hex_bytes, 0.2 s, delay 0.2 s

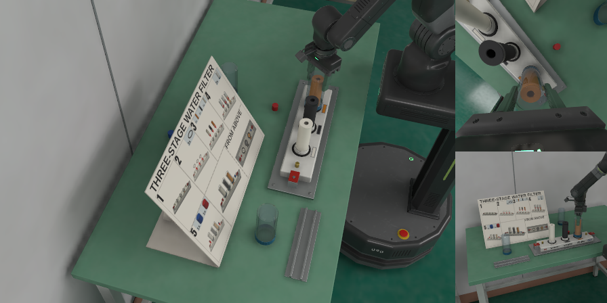R 273 1094 1117, 0 100 0, -61 0 79, 55. Base. Camera 1248, -1 79 61, 100 1 0

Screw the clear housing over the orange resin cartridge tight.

800800800800800800637800800800
